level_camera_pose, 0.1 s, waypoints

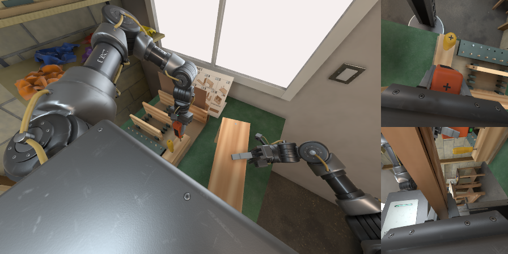R 170 478 183, -100 5 -9, 4 99 14, 15. L -64 551 359, -17 94 -29, -84 1 54, 42. Base. Head 34 55. Camera 761, 0 82 57, 100 0 0
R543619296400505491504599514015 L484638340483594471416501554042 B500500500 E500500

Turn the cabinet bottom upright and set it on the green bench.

R542620297401513493510593535000 L484642340483594471416501554032 E498500
